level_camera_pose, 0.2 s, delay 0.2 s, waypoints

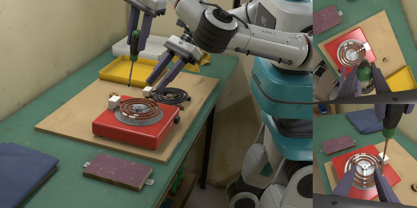R 19 548 1190, -59 70 -39, -55 0 84, 50. L -44 410 1178, -15 98 15, -74 -21 64, 33. Base. Camera 714, 2 46 89, 100 -4 0
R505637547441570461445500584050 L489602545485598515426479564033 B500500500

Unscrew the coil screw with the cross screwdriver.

R505637548441570461445500584050 L492605540499600502501498600000
